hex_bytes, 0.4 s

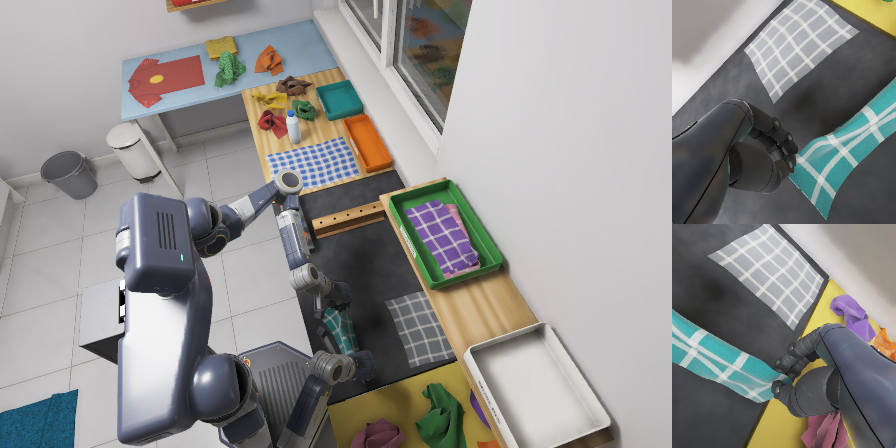R -5 1205 294, -12 99 -3, 92 12 37, 0, tips 16 43 122, 23 56 125, 7 54 124, -10 43 56, -22 42 51. L -66 1195 488, -15 99 -5, -96 -16 -21, 0, tips 17 -45 122, 24 -57 125, 6 -54 124, -10 -43 56, -22 -42 51. Base. Camera 1338, -5 82 57, 100 6 0

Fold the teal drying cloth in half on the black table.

8077C27CD8BC807801FE780080080080080080080080080080080080080080080080484E7716C1816802FFF800800800800800800800800800800800800800800800800800800
